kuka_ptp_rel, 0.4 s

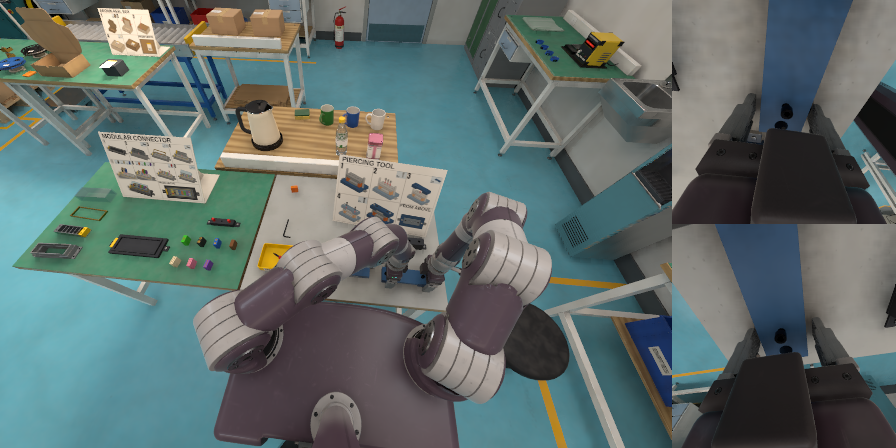R joints 22 54 46 77 2 3 -113, 366 -311 15, 0 0 -100, 100 -1 0, 76. L joints -50 77 18 57 -1 28 -41, 366 -168 14, 0 1 -100, -100 1 0, 76. Torso joints 851. Base. Camera 12 4 913, 54 6 -84, 10 -99 0

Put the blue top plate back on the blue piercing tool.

R: PTP_REL {A1 -0.09, A2 0.18, A3 -0.10, A4 0.01, A5 -2.74, A6 -0.06, A7 2.83}
R: GRIP(42.5)
L: PTP_REL {A1 0.18, A2 -0.01, A3 0.06, A4 0.03, A5 0.52, A6 -0.23, A7 -0.64}
L: GRIP(38.4)
